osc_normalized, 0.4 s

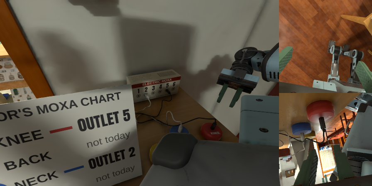R 149 -518 915, 8 87 -49, -99 10 1, 29. L 388 294 1154, 0 0 -100, 0 -100 0, 110. Base. Head -54 36. Camera 206 -71 1187, 47 -66 -58, -81 -58 0

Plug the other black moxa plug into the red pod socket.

done
